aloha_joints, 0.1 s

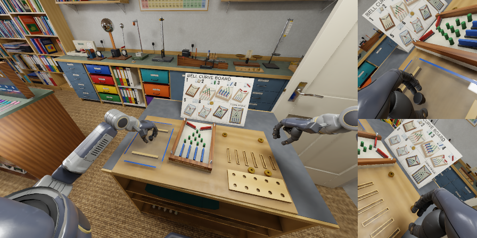R joints 64 75 -63 85 78 -78 -11, 549 -340 151, 0 0 -100, 91 41 0, 20, tips 15 29 124, 24 64 126, 6 65 126, -10 40 66, -21 39 60. L joints 66 56 -71 100 58 -73 -1, 516 260 53, 2 0 -100, -92 40 -2, 38, tips 15 -20 124, 23 -73 125, 6 -73 125, -10 -40 66, -22 -39 60. Torso joints 554. Base. Camera 116 17 564, 74 16 -65, 21 -98 0
[1.144, 0.973, -1.240, 1.749, 1.008, -1.280, -0.024, 0.40, 0.015, -0.020, 0.124, 0.023, -0.073, 0.125, 0.006, -0.073, 0.125, -0.010, -0.040, 0.066, -0.022, -0.039, 0.060, 1.121, 1.311, -1.092, 1.476, 1.365, -1.366, -0.194, 0.21, 0.015, 0.029, 0.124, 0.024, 0.064, 0.126, 0.006, 0.065, 0.126, -0.010, 0.040, 0.066, -0.021, 0.039, 0.060, 0.554, 0.000, 0.000, 0.000]

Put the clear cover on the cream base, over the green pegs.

[1.144, 0.974, -1.240, 1.749, 1.009, -1.280, -0.024, 0.21, 0.015, -0.028, 0.124, 0.023, -0.066, 0.125, 0.006, -0.066, 0.125, -0.010, -0.040, 0.066, -0.021, -0.039, 0.060, 1.121, 1.311, -1.092, 1.476, 1.365, -1.366, -0.194, 0.21, 0.015, 0.029, 0.124, 0.024, 0.064, 0.125, 0.006, 0.065, 0.126, -0.010, 0.040, 0.066, -0.021, 0.039, 0.060, 0.554, 0.000, 0.000, 0.000]
